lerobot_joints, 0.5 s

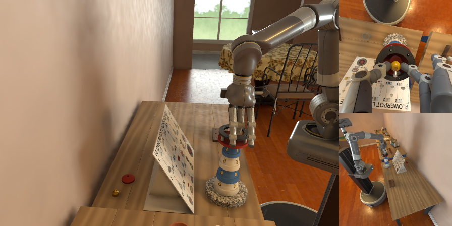R joints -16 8 42 105 -28 81 -88, 324 380 311, 0 1 -100, -57 82 1, 23, tips 0 -24 176, 30 100 175, 0 22 178, -30 94 176. Torso joints 646. Base. Camera 72 1185 759, 50 -75 -43, -83 -56 1
{"j1.pos": -16.4, "j2.pos": 7.8, "j3.pos": 41.9, "j4.pos": 105.2, "j5.pos": -28.5, "j6.pos": 81.2, "j7.pos": -88.2, "grip.pos": 15, "thumb_x.pos": 0.0, "thumb_y.pos": -23.9, "thumb_z.pos": 175.5, "index_x.pos": 30.3, "index_y.pos": 99.9, "index_z.pos": 174.8, "middle_x.pos": 0.0, "middle_y.pos": 22.1, "middle_z.pos": 177.9, "ring_x.pos": -30.3, "ring_y.pos": 94.1, "ring_z.pos": 176.3, "t1.pos": 645.5, "forward.pos": 0.0, "left.pos": 0.0, "turn_left.pos": 0.0}

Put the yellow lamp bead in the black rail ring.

{"j1.pos": -16.3, "j2.pos": 7.2, "j3.pos": 41.9, "j4.pos": 104.0, "j5.pos": -28.8, "j6.pos": 83.1, "j7.pos": -89.4, "grip.pos": 20, "thumb_x.pos": 0.0, "thumb_y.pos": -28.5, "thumb_z.pos": 175.6, "index_x.pos": 30.3, "index_y.pos": 99.8, "index_z.pos": 174.9, "middle_x.pos": 0.0, "middle_y.pos": 25.8, "middle_z.pos": 177.7, "ring_x.pos": -30.3, "ring_y.pos": 94.0, "ring_z.pos": 176.4, "t1.pos": 645.5, "forward.pos": 0.0, "left.pos": 0.0, "turn_left.pos": 0.0}
